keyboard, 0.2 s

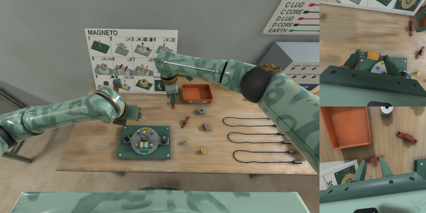R 67 491 396, 21 98 1, 7 -1 -100, 38. L -117 445 271, 8 90 42, 98 0 -19, 68. Base. Head 0 55. Camera 538, 0 82 57, 100 0 0

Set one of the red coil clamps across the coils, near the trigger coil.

L> d29 f3 s29 q6 x10
